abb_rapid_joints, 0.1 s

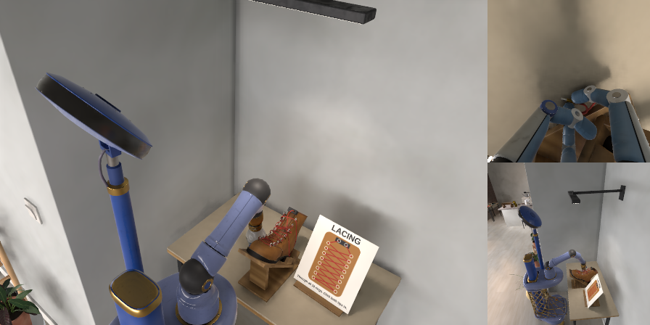R joints 5 55 24 101 132 -36 -63, 523 83 799, 3 -10 -99, 42 -90 11, 20, tips 0 27 97, 12 7 132, -12 7 133. Torso joints 580. Base. Camera -517 -618 2174, 65 50 -57, 62 -79 2
MoveAbsJ [5.1,55.0,24.4,101.0,131.7,-35.7,-63.5], vmax, fine, tool0;
g_MoveTo 20.1;
Set_thumb [0.0,26.7,97.2];
Set_index [12.0,6.6,132.4];
Set_middle [-11.9,7.1,132.7];
Set_torso [580.4];
Set_base [0.0,0.0,0.0];

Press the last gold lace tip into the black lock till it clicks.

g_MoveTo 14.6;
Set_thumb [0.0,27.7,98.1];
Set_index [8.0,4.6,132.8];
Set_middle [-8.4,4.6,133.1];
